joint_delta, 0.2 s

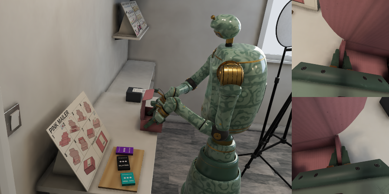R joints 39 22 -70 108 27 -98 97, 474 -58 827, 68 3 -73, 9 -100 4, 9. L joints 1 -2 -20 118 6 -87 47, 460 142 836, 67 4 -74, 7 -100 0, 10. Torso joints 337. Base. Camera 269 1468 1551, 14 -92 -37, -98 -18 7

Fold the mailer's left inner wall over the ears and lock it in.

R500501489496477501499495 L499503501483495517505499 B500500500
